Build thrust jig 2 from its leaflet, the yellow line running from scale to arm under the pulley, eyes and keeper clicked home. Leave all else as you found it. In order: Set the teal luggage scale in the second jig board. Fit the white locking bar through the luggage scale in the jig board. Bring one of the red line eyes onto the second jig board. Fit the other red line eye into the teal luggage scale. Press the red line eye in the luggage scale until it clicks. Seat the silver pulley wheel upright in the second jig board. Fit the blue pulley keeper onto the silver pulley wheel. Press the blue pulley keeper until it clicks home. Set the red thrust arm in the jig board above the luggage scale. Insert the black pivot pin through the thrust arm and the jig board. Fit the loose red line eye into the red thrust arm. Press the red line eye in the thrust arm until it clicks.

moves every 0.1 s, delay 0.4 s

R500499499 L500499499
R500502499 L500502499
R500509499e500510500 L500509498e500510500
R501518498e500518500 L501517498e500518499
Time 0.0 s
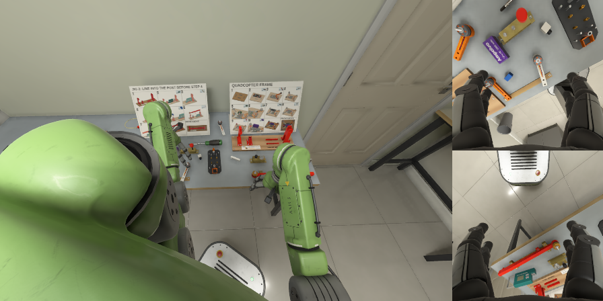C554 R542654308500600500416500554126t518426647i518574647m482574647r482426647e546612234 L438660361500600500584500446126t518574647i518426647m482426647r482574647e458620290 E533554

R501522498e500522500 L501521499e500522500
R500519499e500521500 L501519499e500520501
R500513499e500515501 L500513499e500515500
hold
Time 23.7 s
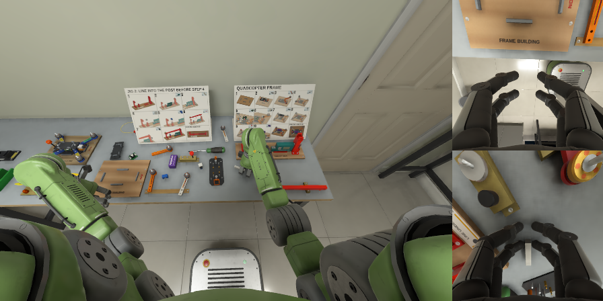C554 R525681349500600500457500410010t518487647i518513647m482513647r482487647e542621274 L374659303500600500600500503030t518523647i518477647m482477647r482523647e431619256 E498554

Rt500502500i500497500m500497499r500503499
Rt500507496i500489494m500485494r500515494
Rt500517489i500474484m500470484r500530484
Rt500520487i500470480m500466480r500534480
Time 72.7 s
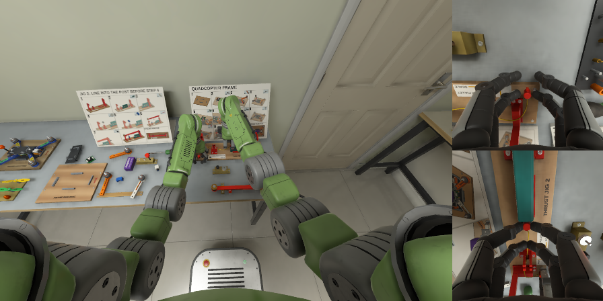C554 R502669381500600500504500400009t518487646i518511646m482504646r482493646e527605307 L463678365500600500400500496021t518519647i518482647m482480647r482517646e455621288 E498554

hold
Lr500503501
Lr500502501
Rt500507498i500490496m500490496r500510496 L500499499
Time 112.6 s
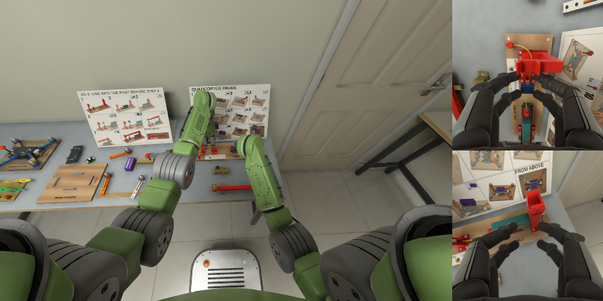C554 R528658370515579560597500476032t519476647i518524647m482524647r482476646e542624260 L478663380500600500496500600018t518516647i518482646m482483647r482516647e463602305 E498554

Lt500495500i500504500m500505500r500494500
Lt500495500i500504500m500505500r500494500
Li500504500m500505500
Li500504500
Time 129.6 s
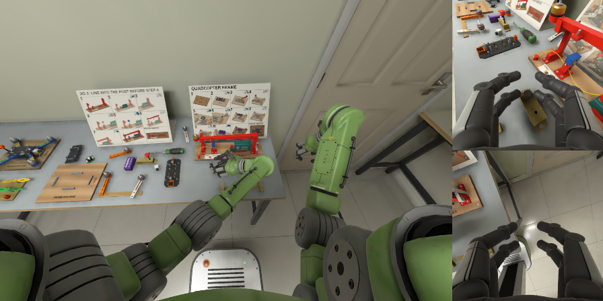C554 R584641345506598519597499476032t519476647i518524647m482524647r482476646e556610267 L487667350426555538545500589022t519519646i518481647m482481647r482519647e481616272 E498554

Lt500495500i500505500m500505500r500495500
Lt500495500i500505500m500505500r500495500
Lt500495500i500505500m500502500r500499500
Lt500495500i500505500m500500499
L499500499t500495500i500505500m500500499
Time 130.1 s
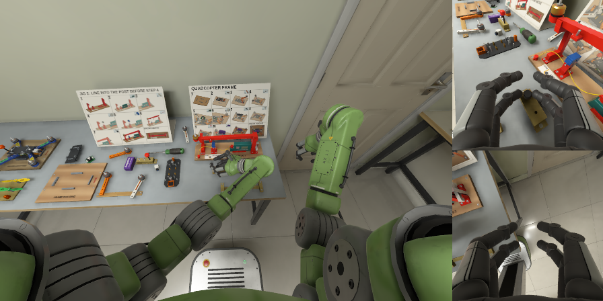C554 R584641345506598519597499476032t519476647i518524647m482524647r482476646e556610267 L487667350426555538546500589015t519515646i518485647m482484647r482515647e480616272 E498554

Lt500495500i500505500r500499499
Lt500499500i500502500m500502500r500496499
Lt500498498i500506497m500508498r500491497
Lt500494496i500510494m500513495r500487495
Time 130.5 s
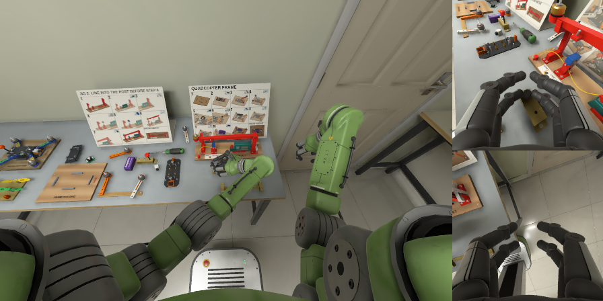C554 R584641345506598519597499476032t519476647i518524647m482524647r482476646e556610267 L487667350426555538546500589002t519509646i518491647m482485647r482514647e480616272 E498554

Lt500492496i500512494m500514494r500485494
Lt500499500i500502499m500505498r500494498
Lt500499500
hold
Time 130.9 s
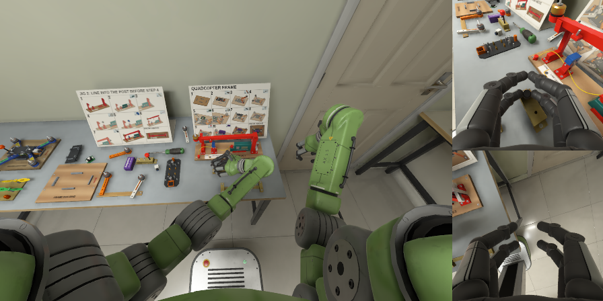C554 R584641345506598519597499476032t519476647i518524647m482524647r482476646e556610267 L487667350426555538546500589000t519507647i518493647m482485647r482513647e480616272 E498554

hold
L499491499
L499484499
L499479499
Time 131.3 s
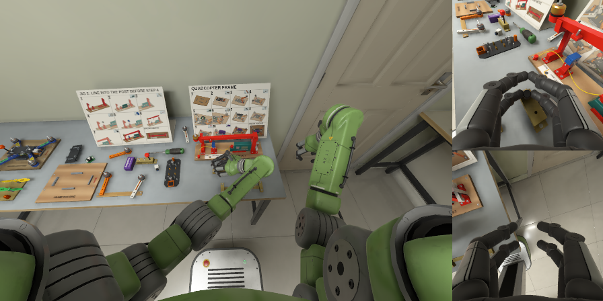C554 R584641345506598519597499476032t519476647i518524647m482524647r482476646e556610267 L487667350426555538546500589000t519507646i518494646m482486647r482513647e480616272 E498554

L499478499500500499500
L501477499502499498500
L504477500505497495500
L509476500510494490500
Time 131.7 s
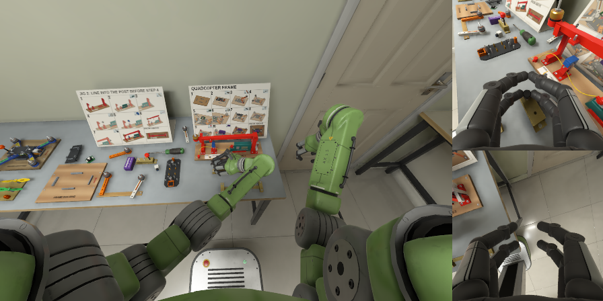C554 R584641345506598519597499476032t519476647i518524647m482524647r482476646e556610267 L487663350426555538546500589000t519507646i518494646m482486647r482513647e480615272 E498554

L514476500514491486500
L517483501517489482500
L519493501518487480500
L519502501518486479500
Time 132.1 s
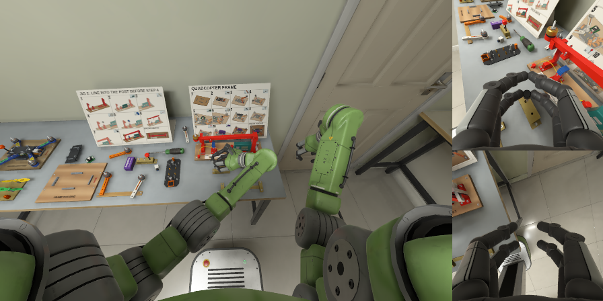C554 R584641345506598519597499476032t519476647i518524647m482524647r482476646e556610267 L488654351428558539543493590000t519507646i518494646m482486647r482513647e479612271 E498554

L520505501518486479500
L519507501517486478500
L519507501516485478500
L519507501515485477500
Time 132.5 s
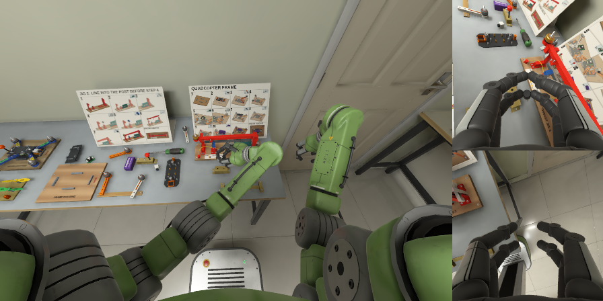C554 R584641345506598519597499476032t519476647i518524647m482524647r482476646e556610267 L495649351436564542526466590000t519507646i518494646m482486647r482513647e480612271 E498554

L520507501515484477500
L519506501514483477500
L519504501512483476500
L519501501511483476500
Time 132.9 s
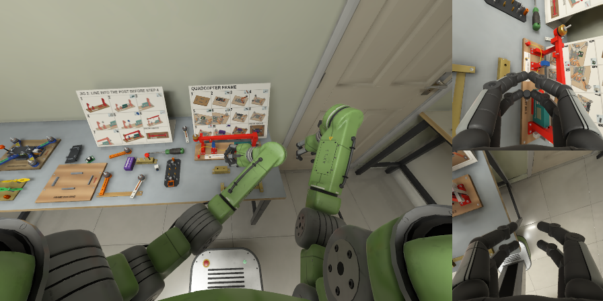C554 R584641345506598519597499476032t519476647i518524647m482524647r482476646e556610267 L504652352448571547492442581000t519507646i518494646m482486647r482513647e481617270 E498554

L519499501510483476500
L519499501509483476500
L519499501509482475500
L519499501508482475500
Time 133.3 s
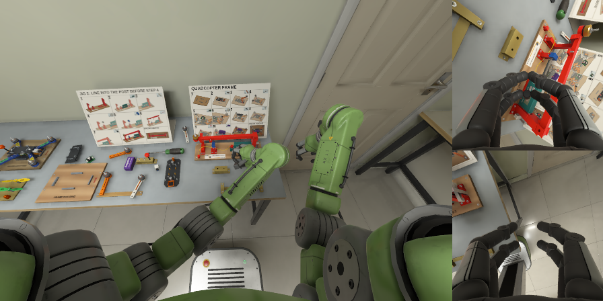C554 R584641345506598519597499476032t519476647i518524647m482524647r482476646e556610267 L513655353461577551454436562000t519507646i518494646m482486647r482513647e481621270 E498554

L519500501506482476500
L519499501505481476500
L519499501504481475500
L518499504503483476500
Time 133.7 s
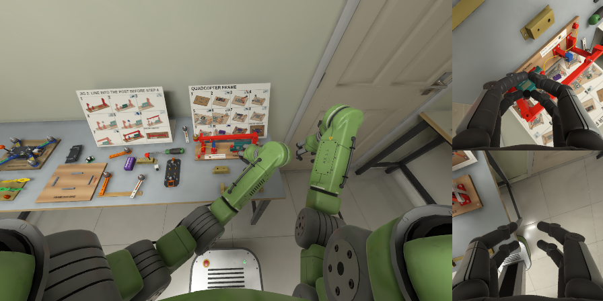C554 R584641345506598519597499476032t519476647i518524647m482524647r482476646e556610267 L522655354475581553421451538000t519507646i518494646m482486647r482513647e482623270 E498554

L514499508502486480500
L508499513501491488500
L502499517501496495500
L499499512
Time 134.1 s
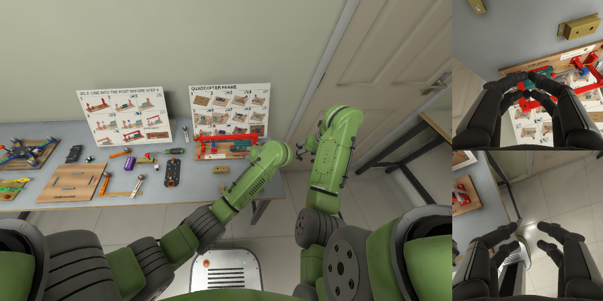C554 R584641345506598519597499476032t519476647i518524647m482524647r482476646e556610267 L531655355489583555402481510000t519507646i518494646m482486647r482513647e483625271 E498554

hold
hold
hold
hold
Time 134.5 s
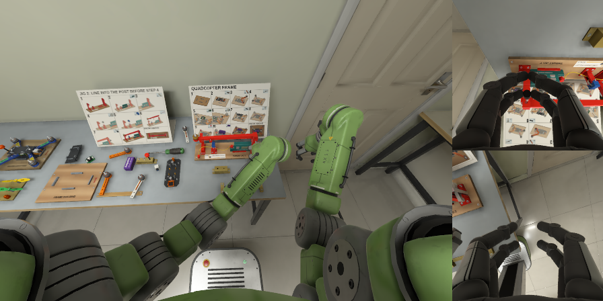C554 R584641345506598519597499476032t519476647i518524647m482524647r482476646e556610267 L535655361497583555400499495000t519507646i518494646m482486647r482513647e484624275 E498554

hold
hold
hold
hold
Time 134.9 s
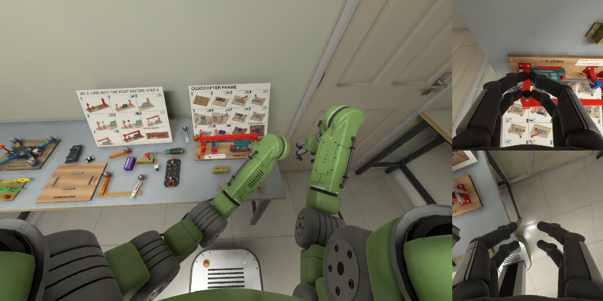C554 R584641345506598519597499476032t519476647i518524647m482524647r482476646e556610267 L535655362497583556400499496000t519507646i518494646m482486647r482513647e484625275 E498554

L499499500
hold
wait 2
L499499500
L500500501500500499500
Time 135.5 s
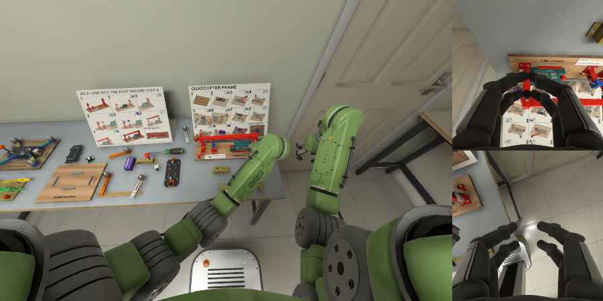C554 R584641345506598519597499476032t519476647i518524647m482524647r482476646e556610266 L535655362497583556400499496000t519507646i518494646m482486647r482513647e484624275 E498554

L500500502
L499500503
L499499504
L499499504
L499499504
L499499503
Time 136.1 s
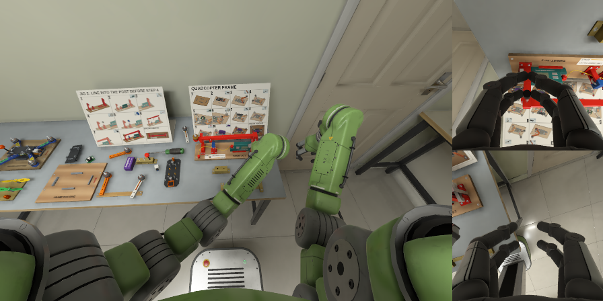C554 R584641345506598519597499476032t519476647i518524647m482524647r482476646e556610267 L535655363498583556400500496000t519507646i518494646m482486647r482513647e484624275 E498554

hold
L499499500
hold
hold
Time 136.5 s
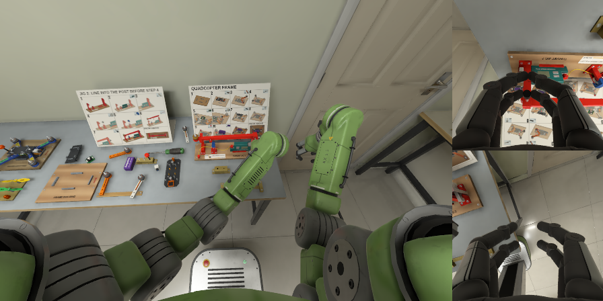C554 R584641345506598519597499476032t519476647i518524647m482524647r482476646e556610266 L535655365498583556400500496000t519507646i518494646m482486647r482513647e485623277 E498554

L499499504
L498499509
L498499512
L498499513
L498499511
